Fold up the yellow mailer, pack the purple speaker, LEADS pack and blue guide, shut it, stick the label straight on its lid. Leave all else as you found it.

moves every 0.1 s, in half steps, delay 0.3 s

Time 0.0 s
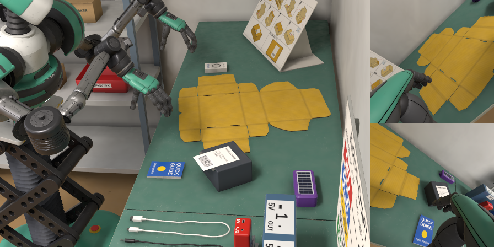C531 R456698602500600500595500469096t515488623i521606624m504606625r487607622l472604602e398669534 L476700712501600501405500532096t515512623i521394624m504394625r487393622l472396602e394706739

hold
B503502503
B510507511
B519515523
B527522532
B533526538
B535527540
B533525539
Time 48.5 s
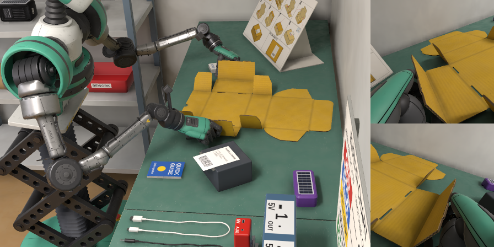C531 R496740619520590538597487482031t516515607i516578607m507543574r490540566l479539560e394720556 L524741717498590457407514535030t516484607i516421607m506456574r490460566l479461560e421713742

R500478511i500499501 L497480489
R499488507 L497490492
hold
Ri500499500 L498500496
Li500499500
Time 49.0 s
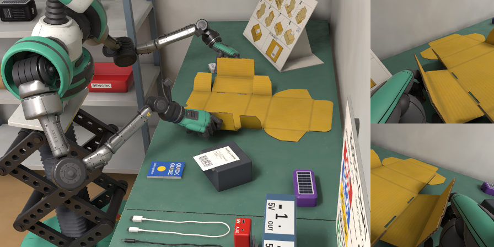C531 R496735621520590538597486482031t516515607i516579608m507543574r490540566l479539560e397720557 L523736715497590457407514535030t516484607i516422608m506456574r490460566l479461560e421712743

R502498504 L498496493
R508480515 L498480482
R512462528 L497462468i500499500
R517452543 L494454451
R518456554 L489456441
R520462564 L483464433i500498501
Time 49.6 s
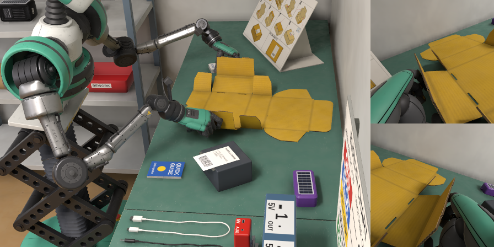C531 R497732623520590538597486482030t516515607i516578608m507543574r490540566l479539560e401720559 L523733714497590457407514535030t516484607i516423607m506456574r490460566l479461560e422712743

R520470570i500501500 L480474427
R520484576 L478490423
R519498577 L478502423
R520512573e534492542 L480516427
R517514562e536482520 L483518438
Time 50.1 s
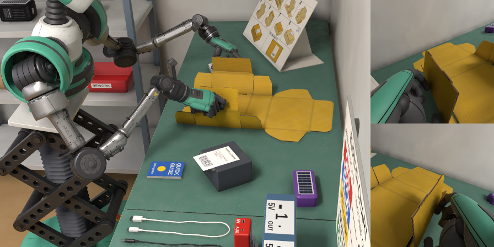C531 R502723637519590538597487482031t516515607i516578608m507543574r490540566l479539560e413720572 L520724698498590457407514535030t516484607i516422607m506456574r490460566l479461560e422714741

R507488525i500500499e530480497 L492490473i500501500e504506487
R497454486e518482484 L503452511500500500500
R489432462e513484477 L509428535
R490426461497500500500i500500501 L510424536503502500500
R502426472480494504500i500500501 L509424522518506495500
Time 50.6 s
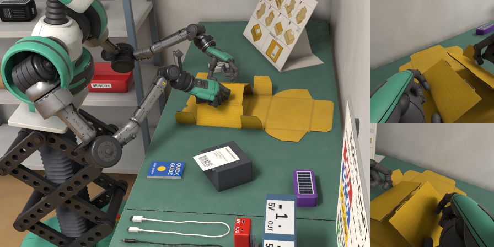C531 R505723650519591538597487482031t516515607i516578607m507543574r490540566l479539560e421717576 L516724686497590457407514535031t515484607i516421608m506456574r490460566l479461560e422716738

R519428479465486506500t500503499i500497500 L509424502535514489500t500504504i499497504
R540450483459470503500t500502500 L511446483539528487500t500508511i499491513
R560480479465456500500t501510498i502491497m500500498r500501498l500500498 L513472468535540489500t500511515i500490516
R580506476473444497500t502517496i503484495m500500497r500500497l500500497 L517496455528552493500t499513513i500489512
R592522474479436494500t502518495i503484495m500500497r500500497l501500497 L519510447525558493500
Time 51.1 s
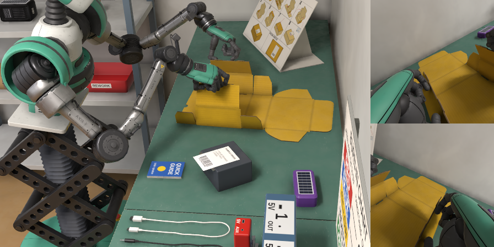C531 R505706643517595528598486488030t516516607i516578608m507543574r490540566l479539560e429710574 L518707691499595468410513541031t516485608i516421609m506456574r490460566l479461560e430708742

R597532472481432491500t501511497i501491498m500500497r500500497l501501497 L520518443521562495500t501504502i500497501
R592530474484436491500t499489503i497511505m500500503r500500502l500500502 L518518445518560495500t501500500i500499500
R560518482491458492500i497513505m500500502r500500502 L511510464511540497500t502499499
Rl500500503 Lt502499499
R501502499m500500502r500500502l500500502 L499500499t501499499
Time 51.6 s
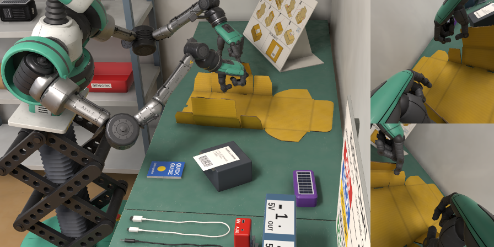C531 R524708636510599510591487538002t517535602i519560602m507543571r490540562l479539556e438697572 L522706681499600495437503578055t515501625i515406625m506456574r490460566l479461560e444699737

Ri500501500 Lt500499500
Lt499500501
hold
Lt499500501
R501502501 L500500500
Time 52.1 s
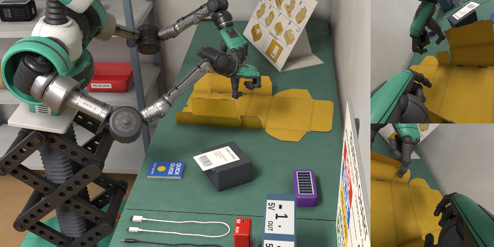C531 R532710634512599508582486555023t516520606i517573607m507543574r490540566l478539560e440694573 L524707677500600500452500588054t516500623i515406625m506456574r490460566l479461560e448697733

hold
hold
hold
R510518477483490506500 L501484499
R521536454467480513500 L501466499
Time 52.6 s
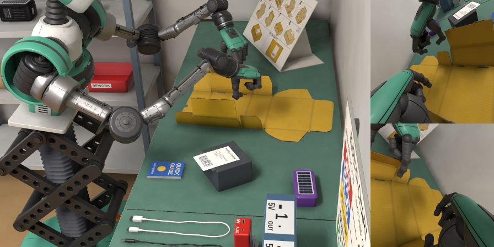C531 R532711634512599508582486555023t516520606i517573607m507543575r490540566l478539560e441694573 L524707677500600500452500588054t515501625i515406625m506456574r490460566l479461560e448697733

R529544442458474516500 L500454497
R526544445461476516500 L498460496
R517534467475484510500 L497474489500504497500
R507524490489494503500 L496492483501510499500
R500518506 L493502478500514500500
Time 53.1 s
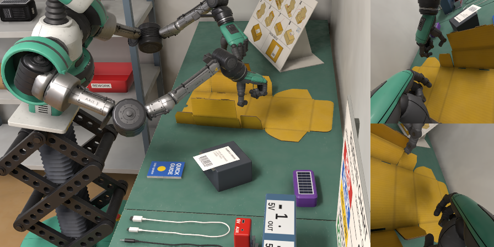C531 R536718625504599488575505566023t516520606i517573607m507543575r490540566l478539560e446685577 L524701676500600500452500588054t515500625i515406625m506456574r490460566l479461560e451694732

R500518506 L494504480499512501500
L495502487
R500504503 L498502496500502500500
L499500499
hold
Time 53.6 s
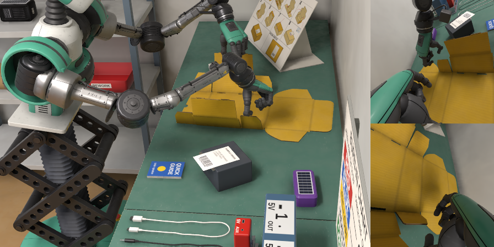C531 R538723622501598480571513569023t516520606i517573607m507543575r490540566l478539560e446685579 L523699672500600500459500591054t515500625i515406625m506456574r490460566l479461560e452694730

hold
hold
hold
R500496500
L500498500
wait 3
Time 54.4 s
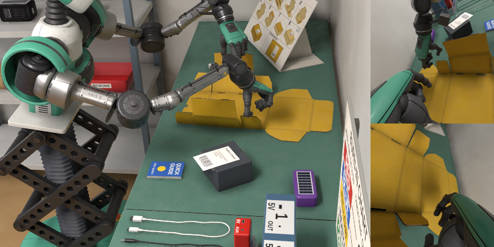C531 R538724623502598480571513569023t516520606i517573607m507543575r490540566l478539560e446685579 L523700672500600500460500591054t515500625i515406625m506456574r490460566l479461560e452694729

L499534499500506500500
L500570497500512500500
L500594497500516500500
R500502500 L500590497500516500500
L499588499500514500500
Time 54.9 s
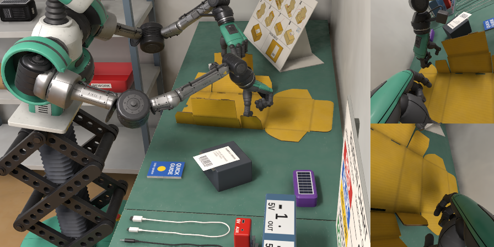C531 R538724623502598480571513569023t516520606i517573607m507543575r490540566l478539560e446685579 L523706671500600500463500593054t515500625i515406625m506456574r490460566l479461560e451696729

L499588499500514500500
R500504500 L500584497499514499500
R500510503 L500574497499512499500
R500518506 L499560499500508500500
R500526506 L500546500501504499500
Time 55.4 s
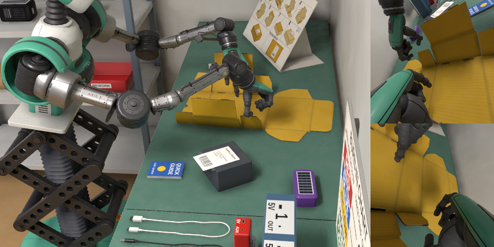C531 R538724622502598480571513569023t516520606i517573607m507543575r490540566l478539560e446685580 L523729671500600500476500597054t515500625i515406625m506456574r490460566l479461560e447702728

R502534507 L500534500
R503538508 L500524500
R502534510 L499522501
R502528510 L499526501t500499500
R505516507
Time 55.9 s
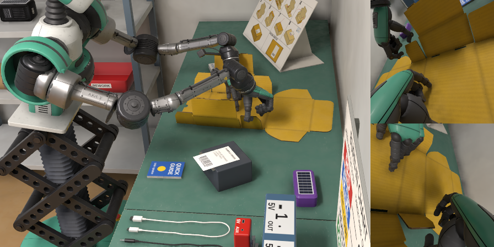C531 R538730624502598480571513569023t516520606i517573607m507543575r490540566l478539560e446686581 L523738670501600500480500598055t515501624i515406625m506456574r490460566l479461560e445705727

hold
Lt500498500
Rt500503500i500497500 Li500498500
Rt501505500i501495500 Lt500497500
hold
Rt501503500i501495500 Lt500497501
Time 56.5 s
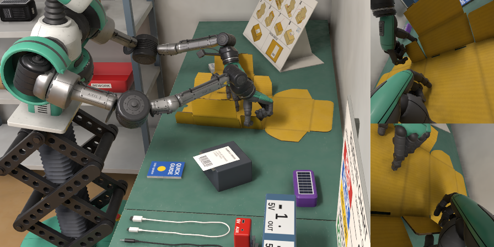C531 R538735625502598480571513569022t516521606i517573607m507543575r490540566l478539560e446688584 L523738670501600500480501598056t515502624i515407625m506456574r490460566l479461560e445705727

Rt500502500i500495500 Lt500497501
Ri500495500 Lt500496501
Rt500502500i500495500
Rt501503500i501495500 Li500498500
R503502500t501504500i501495500
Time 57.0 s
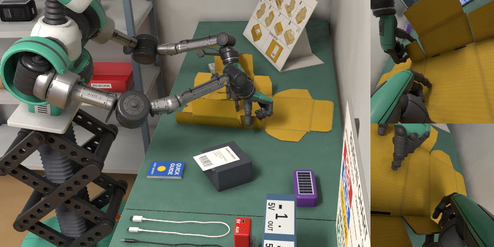C531 R538734625502598480571513569013t517526607i518565607m507543575r490540566l478539560e446688583 L523738670501600500480500598055t515502624i515406625m506456574r490460566l479461560e445705727

Rt500504500i500495500 Li501497500
Rt500504500i500495500 Lt500495501
Rt500504500i501495501
Ri500499500
Rt501506496i501494496m500500498r500501499l501500499 Li500497500
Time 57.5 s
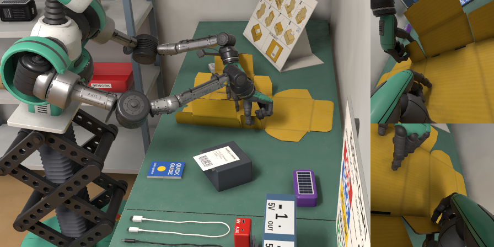C531 R538734625502598480571513569004t518531607i518558608m507543575r490540566l478539560e446688583 L523738670502600500480500598055t515502624i515406626m506456574r490460566l479461560e445705727

Rt501513492i502488491m500500497r500500497l501500497
Rt503518489i504483488m500500497
Ri503484490m500500497r500500497l501500497 Li500501500
Rt503518490i501485492m500500497r500500497l501500497 Lt500492501i500507501m500500498r500500498l500500498
Rm500500497 Lt500487501i500512501m500500497r500500497
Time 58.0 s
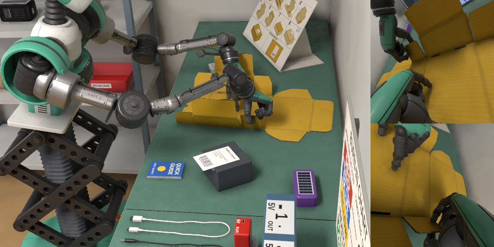C531 R538734626502598480571513569000t517534606i521555606m507543572r490540564l479539558e446688583 L523738670501600500479500598055t515501625i515406626m506456574r490460566l479461560e445705727

Rt504518489m500500497r500500497l500500498 L499528501t500486501i500513501m500500497l501500497
Rm500500497r500500497l500500498 L499528501500500503500t500485501m500500497r500500497
Li501513501m500500497r500500497l501499497
R501500499m500500497r500501498l500501498 Lm500500497
R497492503499502499500 Lm500500497r500500497l500500498
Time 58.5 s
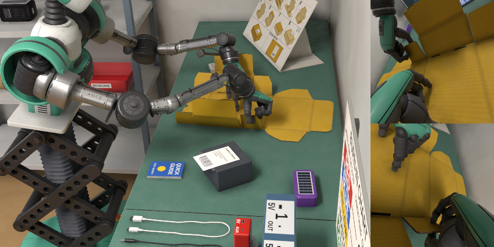C531 R538734626502598481571512570000t516534606i520554606m507543567r490540559l479539554e446688583 L523738670501600500480501598055t515501625i515407626m506456571r490460563l479461557e445705727

R489482509498502496500 Li501512501m500500497l500500498
R481476515495500493500t504518488m500501498r499501499l500501499 Lt500485501m500500497r500499497l500500498
R475474521497500492500
R471474522497500492500e489510474 Lt500486501i500511501m500499497r500499498l500499498
R468476520497502492500t504518487i502487492m500500499r500502499l500501499 Lt500487501
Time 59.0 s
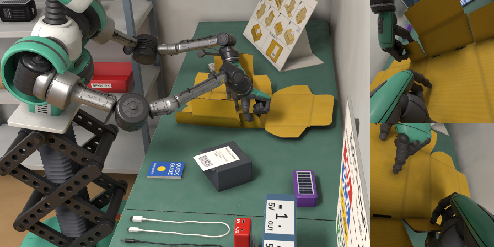C531 R536731628505598479571511569000t517535607i520553606m507544564r490541557l479540552e445690581 L523738670501600499480501598054t515501625i515408626m506456566r490460559l479460553e445705727

R464480516497500492500t505520486i503484491 Li499510501r499499499
R462484514498500490500 Lr499499499l500499499
R462490514497500492500 Li499509500
R464496513498502493500i504483488
R464502513498500493500
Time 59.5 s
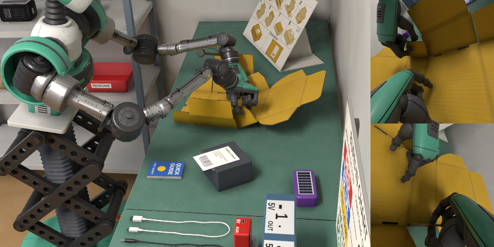C531 R528727632514596477572506569000t517537607i519553608m507545562r490543556l478542551e441694574 L523738670501600499480501598054t516501625i517409627m506455563r490458557l478459551e445705727

R482502508499500499500t502510494i502491495 Lr500499499
R508500500500500506500t499500500i500500501 Lt499491500i498505500
R529498492502502510500t500499500i500501500 Lt499493500i498503500m500500501r500499501l500500501
R532500492502500510500t501498500i500502500 Lt499495500i498502500m500500502r500500502l501501502
R531502490502500507500t501497499i500502499 Lt499496501i498501500m500501504r500501503l501501503
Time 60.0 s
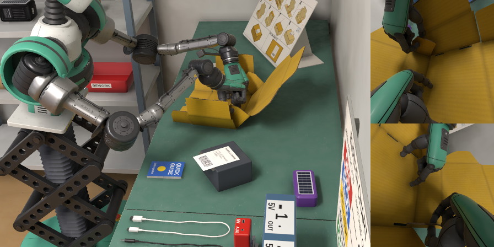C531 R523727633518595476572504569000t517536608i519553608m507545562r490543556l478542551e438696571 L523738670501600499480501598053t516501625i517409626m506455563r490457556l478458551e445705727

R532504489502500507500t501497500i500503500 Lt499497501i498500500m500501504r500502504l501501503
R524496495509502505500t500495500i499506500m500499502r500499501l500499501 Lm500501504l500501503
R509478505519502503500t500492501i499511500m500499506r500497503 Lt499498500i498499500m500500504r500501503l500501503
R495466512526504502500t499490499i498515499m500499508r500498506l501498505 Lr500500503
R488464516528504502500t497486500i498517499m500499507l501499503 Lm500500503l501501502
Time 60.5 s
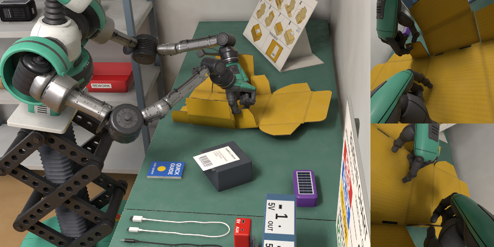C531 R529726631512597479572507569004t517532607i519557608m507545563r490543556l478542551e441693575 L523738670501600499480501598053t516501625i516409626m506456568r490459560l479460555e445705727

R481468521527508500500t498489501i498513500m500500506r500500503l501499506 Lt499499500i498498499r500500502
R470476524525512499500t499493500i499507500r500500502
R459480527521516498500r500500502l500499504 Lm500500501l500500501
R449486532515520498500r500500502l500500502 Li499498500r500500501
R438490538511524497500r500500502
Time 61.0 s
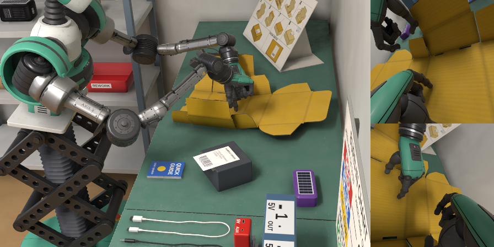C531 R524718636512599500576491564030t515516608i516578608m507543573r490540562l479539557e438697571 L523738670501600499480501598053t516501624i516408625m506457572r490459564l479461557e445705727

R425500543508530497500r500500502e470534497
R417506546504536498500
R416510547503540500500 Lm500500501
R417518552501540501500
R421526553500540503500
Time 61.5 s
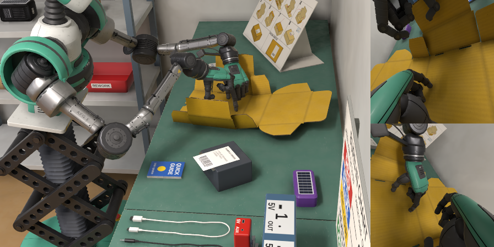C531 R507715646516598507588482544031t515515607i516578608m507544574r490540565l478539559e430706570 L523738670501600499480501598053t516501624i516408626m506457572r490459564l479461558e445705727

R430534550499540504500
R437540545497536506500
R448548539498530509500
R457554531498522509500
R468560523498516511500
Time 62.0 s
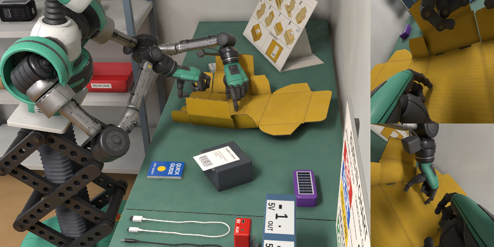C531 R489720656517598503597482514031t515515607i516578608m507544574r490540566l478539559e426713579 L523738670501600499480501598053t516501624i516408626m506457573r490459564l479461558e445705727

R475564515498510511500e482514513
R486554509499506510500e487508505
R496530504
hold
hold
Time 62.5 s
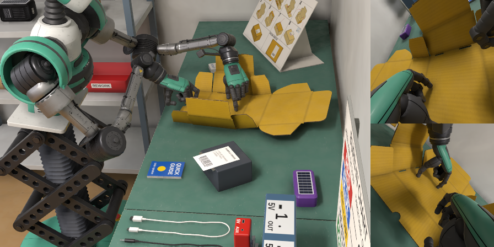C531 R478734663509600500600491498031t515515607i516578608m507544574r490540566l478539559e421718588 L523738670501600499480501598053t516501624i516408626m506457573r490459564l479461558e445705727

hold
hold
R506504500
R507504501
R507504501
R507502501
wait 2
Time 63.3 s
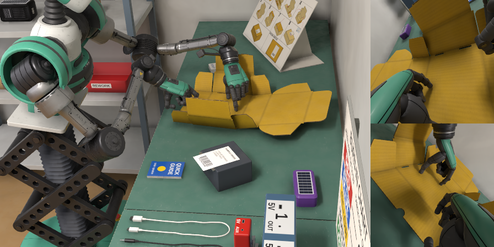C531 R478736663509600500600491498031t515515607i516578608m507544574r490540566l478539559e421718588 L523738670501600499480501598053t516501624i516408626m506457573r490459564l479461558e445704727

R503506503
R498522509500508500500
R494538516500514500500
R496536513
R502524507499504501500
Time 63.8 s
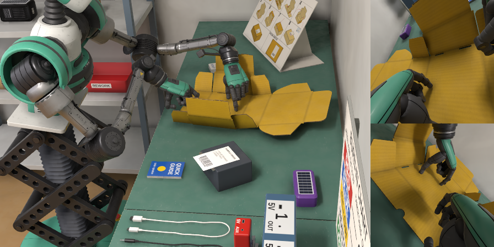C531 R478737663509600500600491496031t515515607i516578608m507544574r490540566l478539559e420719588 L523738670501600499480501598053t516501624i516408626m506457573r490459564l479461558e445704727

R507516498
R507514498
R511510497
R517506496
R521506495t501500500
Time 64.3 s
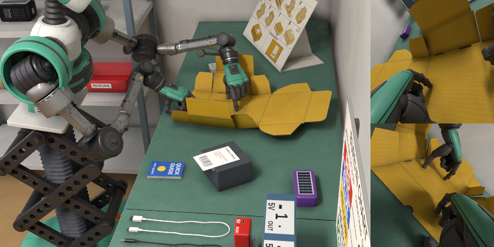C531 R477743665509600499599491491031t515515607i516578608m507544574r490540566l478539559e418720590 L523738670501600499480501598053t516501624i516408626m506457573r490459564l479461558e445704727

R520506494
R515506495
hold
hold
hold
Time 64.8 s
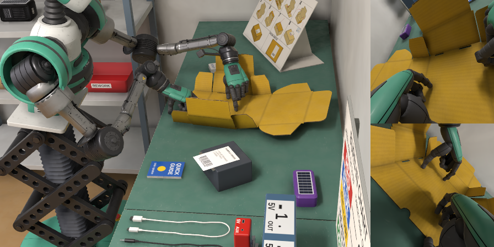C531 R480743664508600499599492492032t516515607i516578608m507544574r490540566l478539559e419719590 L523738670501600500480501598053t516500624i516408626m506457573r490459564l479461558e445704727

hold
R510506498t499502500
R510498498500500494500
R511488497500500489500
R511474497499500480500t499503499
R514460497498500476500
R520452494498502476500t498504497e518488489
R527450492498502479500t498505497
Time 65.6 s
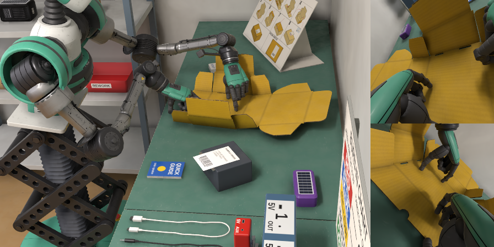C531 R480741664513599499599487492033t517513609i516578608m507544574r490540566l478539559e419719590 L523738670501600500480501598053t516500624i516408626m506457573r490459564l479461558e445705727

R538452489498500482500
R536462490499500486500t500499500
R536470487499500486500
R535478489500500489500t501498501
R534486490498500493500
